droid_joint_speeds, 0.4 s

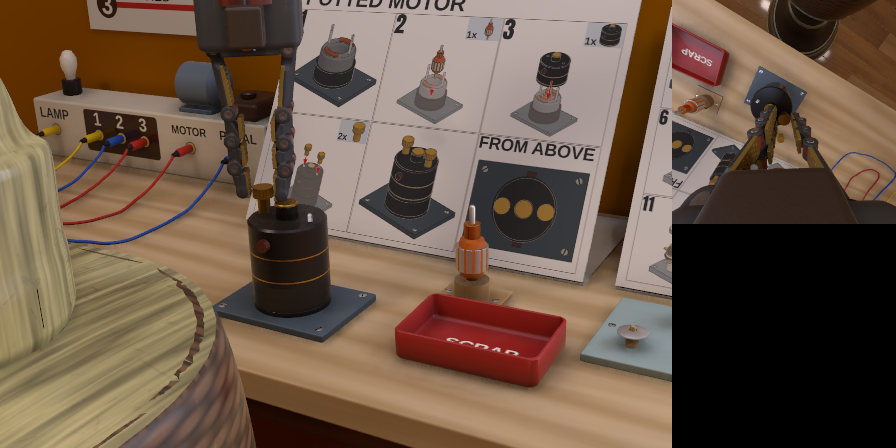R joints -9 -2 37 113 0 32 159, 435 66 135, 0 0 -100, -51 86 0, 23. Torso joints 265. Camera -253 -459 411, 78 51 -36, 53 -85 -5

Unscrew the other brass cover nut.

[0.00, 0.01, -0.01, -0.01, 0.00, 0.02, -2.23, 0.89, 0.000]
